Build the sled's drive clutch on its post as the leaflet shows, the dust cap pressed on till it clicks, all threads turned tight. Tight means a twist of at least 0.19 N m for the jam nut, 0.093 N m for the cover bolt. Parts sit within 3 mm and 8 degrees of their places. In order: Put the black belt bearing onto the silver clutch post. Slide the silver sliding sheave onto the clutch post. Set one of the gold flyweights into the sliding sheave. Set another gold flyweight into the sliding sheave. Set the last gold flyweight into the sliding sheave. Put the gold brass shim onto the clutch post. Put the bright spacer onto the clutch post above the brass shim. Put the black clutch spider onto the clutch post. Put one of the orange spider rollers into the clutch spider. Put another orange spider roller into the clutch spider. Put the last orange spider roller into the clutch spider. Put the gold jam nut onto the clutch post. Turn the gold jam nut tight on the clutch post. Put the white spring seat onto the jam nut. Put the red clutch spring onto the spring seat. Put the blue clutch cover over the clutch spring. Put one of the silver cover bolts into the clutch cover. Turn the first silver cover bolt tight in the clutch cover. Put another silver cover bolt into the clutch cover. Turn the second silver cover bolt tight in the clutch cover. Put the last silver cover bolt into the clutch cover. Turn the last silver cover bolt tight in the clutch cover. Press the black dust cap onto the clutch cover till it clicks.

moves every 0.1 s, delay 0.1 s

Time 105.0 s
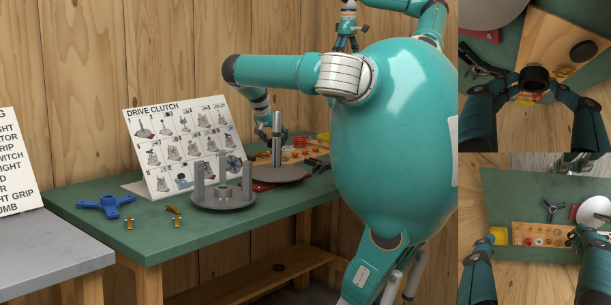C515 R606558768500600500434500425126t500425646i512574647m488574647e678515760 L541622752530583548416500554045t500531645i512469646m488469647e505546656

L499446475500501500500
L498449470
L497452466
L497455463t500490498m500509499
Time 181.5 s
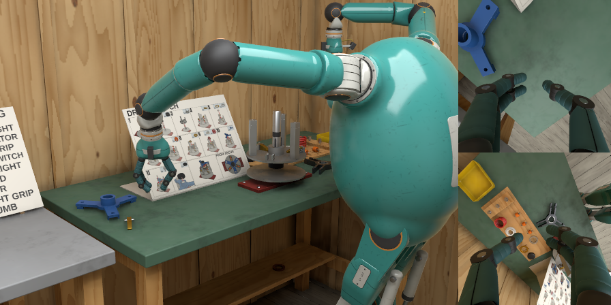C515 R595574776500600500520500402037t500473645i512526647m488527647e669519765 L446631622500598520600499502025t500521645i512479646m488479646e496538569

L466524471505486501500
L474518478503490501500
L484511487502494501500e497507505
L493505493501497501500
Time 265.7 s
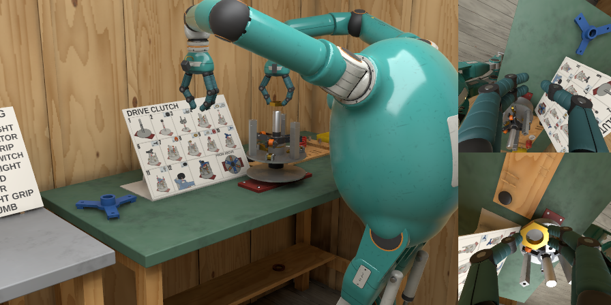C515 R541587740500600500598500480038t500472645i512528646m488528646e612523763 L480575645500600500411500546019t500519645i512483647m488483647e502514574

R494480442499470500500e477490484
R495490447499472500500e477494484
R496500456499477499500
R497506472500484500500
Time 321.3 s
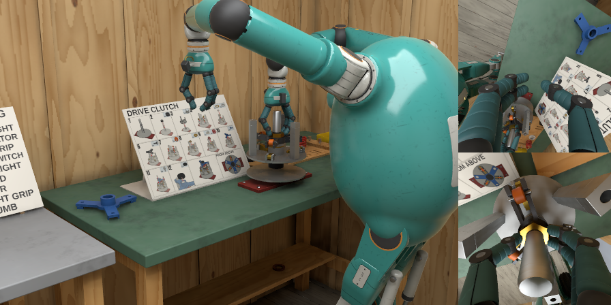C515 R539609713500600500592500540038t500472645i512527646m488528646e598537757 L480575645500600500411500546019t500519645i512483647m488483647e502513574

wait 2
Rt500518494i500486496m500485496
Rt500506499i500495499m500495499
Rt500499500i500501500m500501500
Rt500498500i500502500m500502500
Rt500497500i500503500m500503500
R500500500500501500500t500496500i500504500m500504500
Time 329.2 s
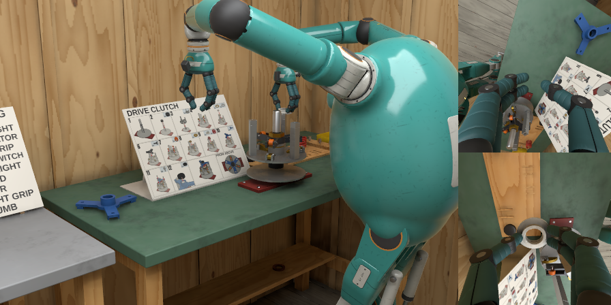C515 R549595754500600501567500426038t500472645i512527647m488527647e622530768 L480575645500600500411500546019t500519645i512483647m488483647e502514574

R489473447e478482487
R488474446e476484485
R488477445e473485482
R488480445e473486480
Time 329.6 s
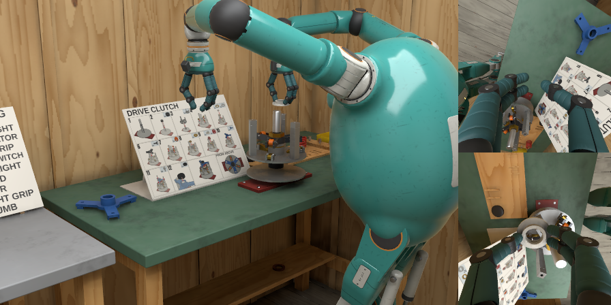C515 R544583730501600501567500426038t500472645i512527647m488527647e611522761 L480574645500600500411500546019t500519645i512483647m488483647e502513574

R490490450e473491481
R491499459e477496483
R495509475
R498513489
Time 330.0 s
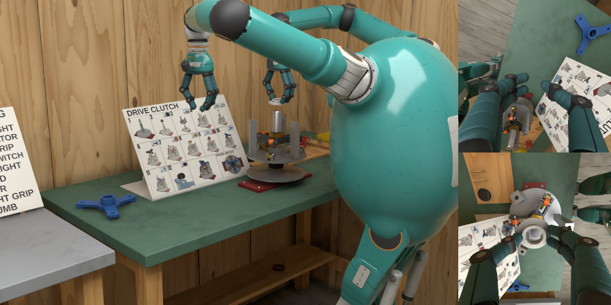C515 R540582713501600501568500426038t500472645i512527647m488527647e601519754 L480574645500600501411500546019t500519645i512483647m488483647e502513574

R500512497
hold
hold
hold
R499501502498501501500
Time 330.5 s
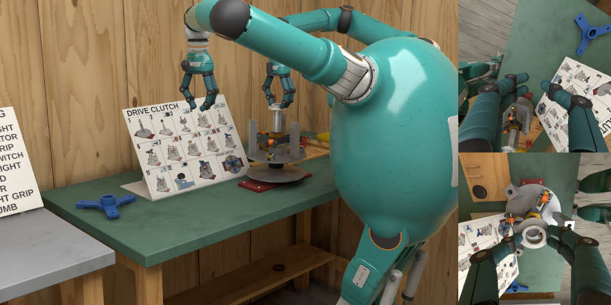C515 R540585712501600500567499426038t500472645i512527647m488527647e601521754 L480575645500600500411500546019t500519645i512483647m488483647e502513574

R499504503497501501500
R499509503
R500514501
R500520500
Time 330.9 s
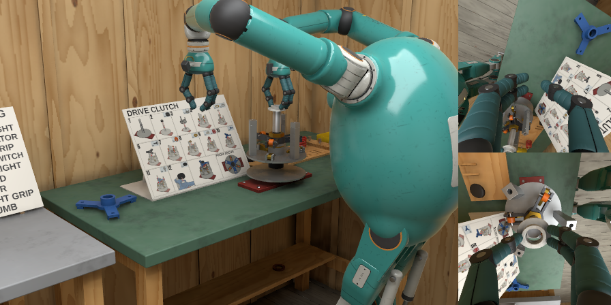C515 R540587713500600497567498426038t500472645i512527647m488527647e601524756 L480575645500600500411500546019t500519645i512483647m488483647e502513574

R500525499
R500527500e497511502
R500525500e497509502
R500520500
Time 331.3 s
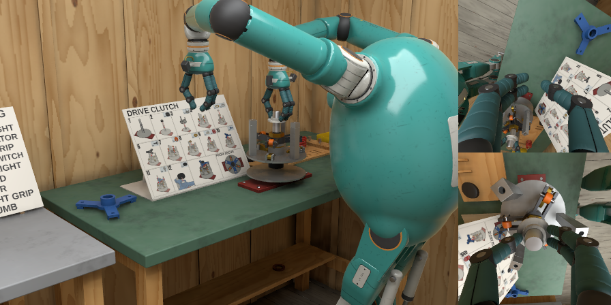C515 R540598713500600497567498426038t500472645i512527647m488527647e600529757 L480575645500600500411500546019t500519645i512483647m488483647e502513574

R500514500
R500509500
R501508500m500493498
R500505500t500505499i500496499m500496499
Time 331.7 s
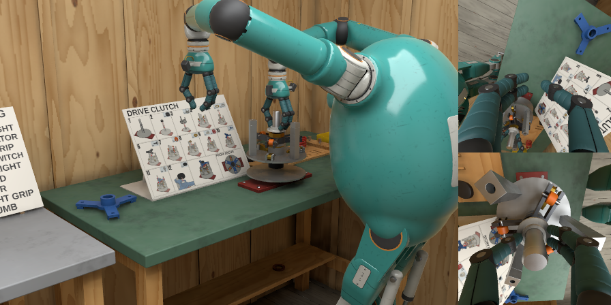C515 R540604713500600497567498426038t500472645i512527647m488527647e599532757 L480575645500600500411500546019t500519645i512483647m488483647e502514574

Rt500499499i500501499m500501499
Rt500495500i500505500m500505500
Rt500494500i500506500m500506500
Rt500494501m500505500
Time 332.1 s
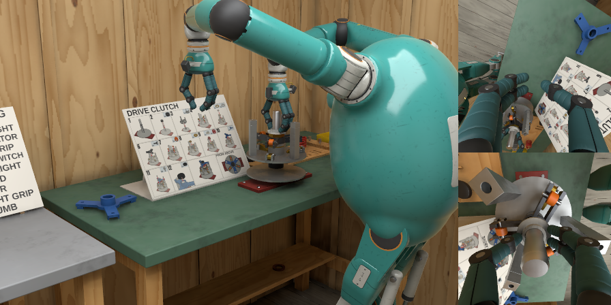C515 R540605713500600497567498426043t500470645i512530646m488530647e599532757 L480575645500600500411500546019t500519645i512483647m488483647e502514574

Rt500497501
Rt500499500i500501500
hold
hold
R500490500
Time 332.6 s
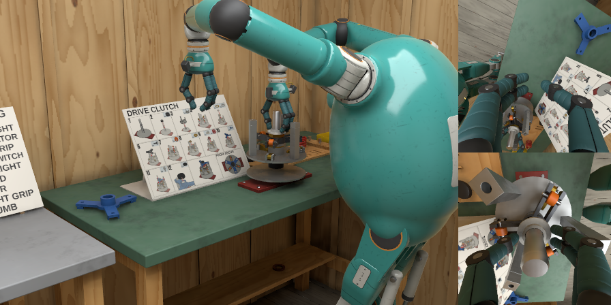C515 R540605713500600497567498426050t500466645i512533647m488533647e599532757 L480575645500600500411500546019t500519645i512483647m488483647e502514574

R502479501
R508468505
R516464511500501500500t500496500i500504500m500504500e521478507
R527471523t500493500i500507500m500507500e534481514
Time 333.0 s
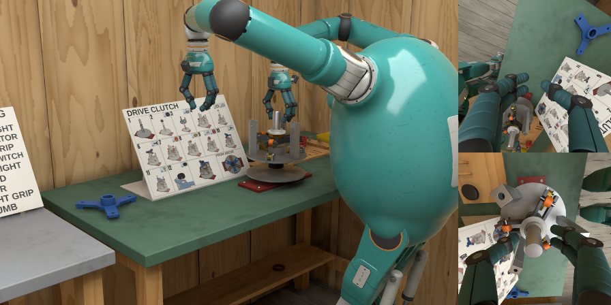C515 R543592715500600498566498425051t500465645i512533647m488534647e604525759 L480575645500600500411500546019t500519645i512483647m488483647e502514574

R537483534500501500500t500493500i500507500
R541497541500502499500
R539508545500502499500
R535515547500502499500e549507515
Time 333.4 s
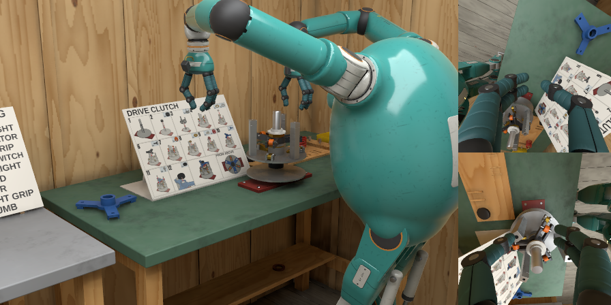C515 R560590732499600498565499424064t500459645i512540647m488540647e626525768 L480575645500600500411500546019t500519645i512483647m488483647e502514574

R531518548501503500500e545506510
R527521549501503500500
R523525550500502499500
R519526552500502499500
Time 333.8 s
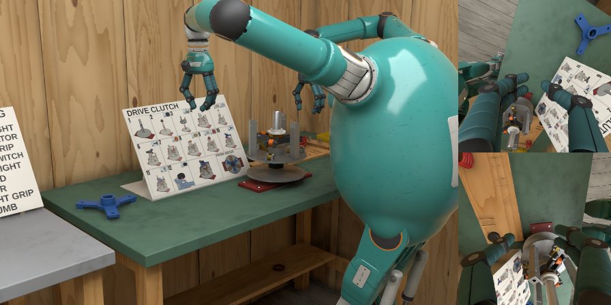C515 R572599754500600498562499421064t500459645i512540647m488540647e644529772 L480575645500600500411500546019t500519645i512483647m488483647e502514574

R515527553501502500500
R511528553501503500500
R509528553501503500500e505511502
R505528554501502500500
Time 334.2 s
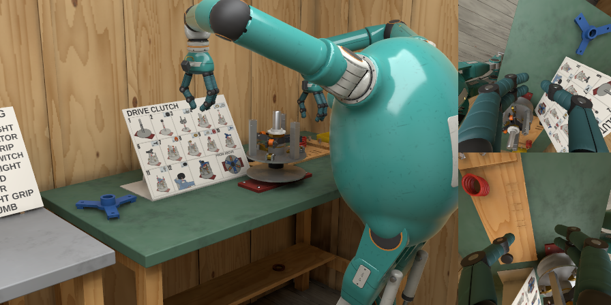C515 R578611778500600498558499419064t500459645i512540647m488540647e650535773 L480575645500600500411500546019t500519645i512483647m488483647e502514574

R501528554501502500500
R497529553501502500500
R493528553501502501500
R490526550501502501500
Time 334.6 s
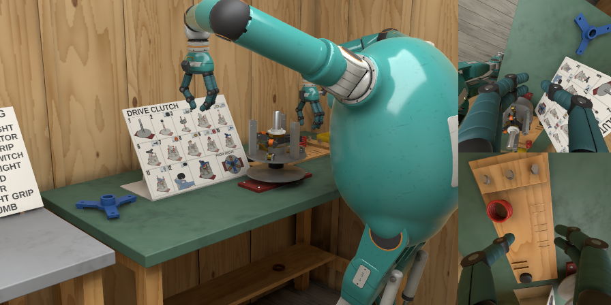C515 R577624802500600499556499417064t500459645i512540647m488540647e643544774 L480575645500600500411500546019t500519645i512483647m488483647e502514574

R488523545501502500500
R489517533501502500500
R491510520
R494504509
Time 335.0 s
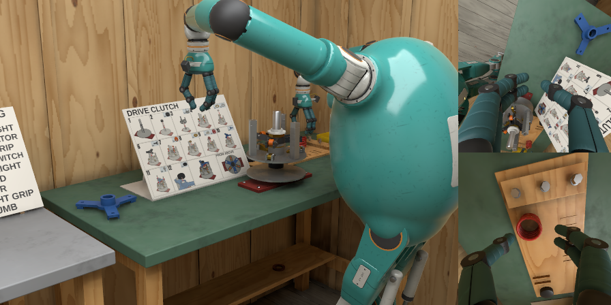C515 R574632817500600499554499416064t500459645i512540647m488540647e630554773 L480575645500600500411500546019t500519645i512483647m488483647e502514574

hold
hold
hold
hold
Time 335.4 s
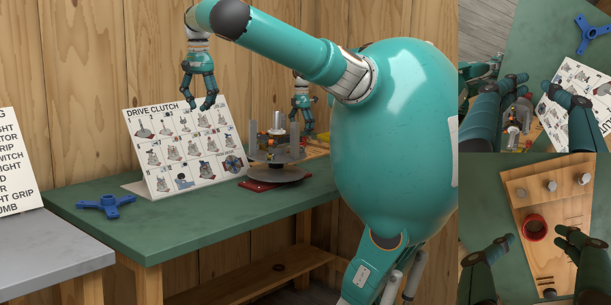C515 R573632818500600500554500416064t500459645i512540647m488540647e629554773 L480575645500600500411500546019t500519645i512483647m488483647e502514574

hold
R499508500501500500500t500502500i500498500m500498500
R499517501t500508499i500494499m500494499e496506498
R500520500t500503500i500498500m500498500e494508498
R499516500t500509499i500493499m500493499
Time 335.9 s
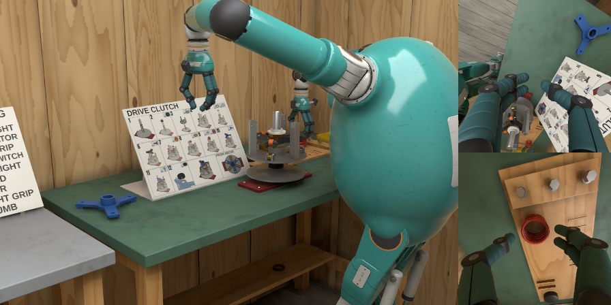C515 R573637818500600500554500416058t500462645i512537646m488537646e627556772 L480575645500600500411500546019t500519645i512483647m488483647e502514574

R500509500t500498501i500501501m500502501
Rm500502500
hold
Rt500505500i500495500m500495500
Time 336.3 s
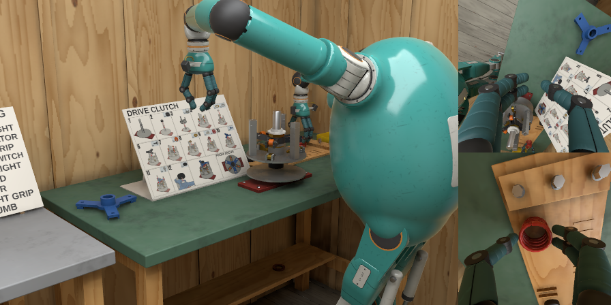C515 R573640818500600500554500416057t500463646i512537647m488537647e627558772 L480575645500600500411500546019t500519645i512483647m488483647e502513574

Rt500505500m500495500
hold
Rt500505500i500495500m500495500
Rt500501500i500499500m500499500
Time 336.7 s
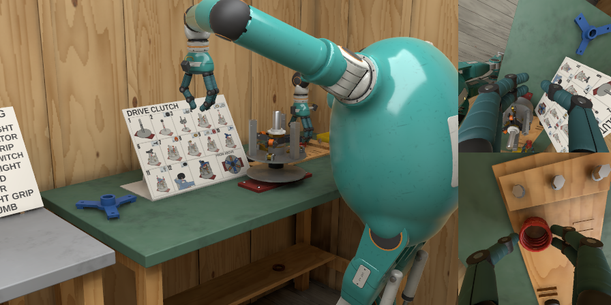C515 R573640818500600500554500416047t500468646i512532647m488532647e627558772 L480575645500600500411500546019t500519645i512483647m488483647e502513574

Rt500507498i500495499m500495499
Rt500512497i500490498m500491498
Rt500516496i500487497m500488498
hold
Rt500516496i500487497m500488498
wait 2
R500491500
R500480499
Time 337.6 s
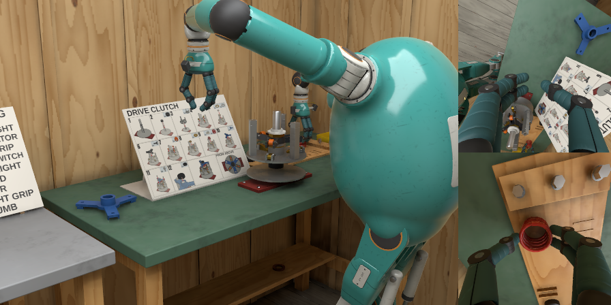C515 R573639818500600500554500416045t500469645i512531647m488532646e627557772 L480575645500600500411500546019t500519645i512483647m488483647e502514574

R497469491
R494463480500501500500
R490461468
R487462459e511471501
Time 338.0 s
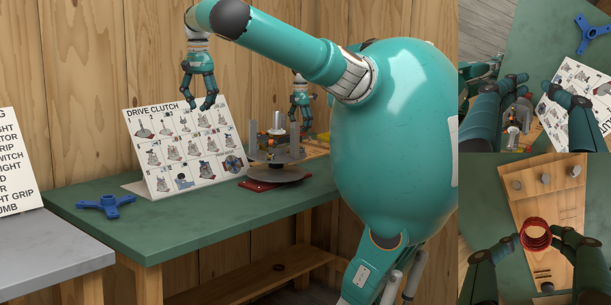C515 R570624809500600501553501415045t500469645i512531647m488531646e633547773 L480575645500600500411500546019t500519645i512483647m488483647e502513574

R486465455499501499500e506473499
R485467453499502499500e502478498
R484469452e499481497
R484469452499501500500e496482496
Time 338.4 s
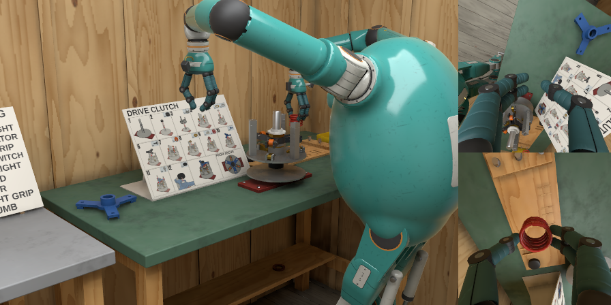C515 R563609789500600501552501415045t500469645i512531647m488531646e635537773 L480575645500600500411500546019t500519645i512483647m488483647e502514574

R485470452499502500500e492483495
R484472451e488484495
R484473450499501499500e484485494
R484474449499502499500e481486493
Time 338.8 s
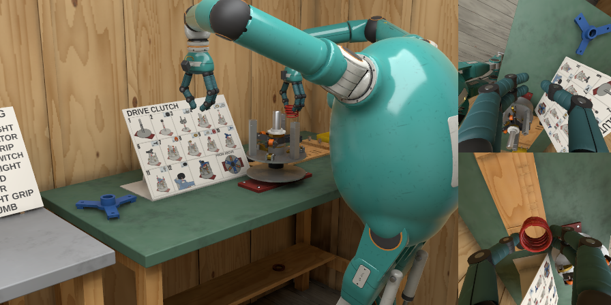C515 R556597767501600500550500413045t500469645i512531647m488531646e630530770 L480575645500600500411500546019t500519645i512483647m488483647e502514574

R483472450e480484491
R484475449500501500500e477485489
R483476449500501500500e475486487
R482476449499501500500e472485484
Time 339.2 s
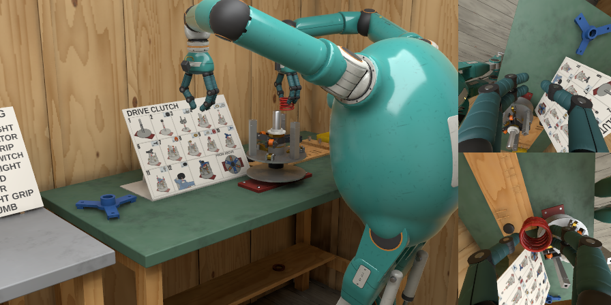C515 R549585744500600500548500412045t500469645i512531647m488531646e620523766 L480574645500600500411500546019t500519645i512483647m488483647e502513574

R483480448499502499500e470486482
R483482448e470487480
R484487450499501500500e471490480
R486493455499501500500e473493480
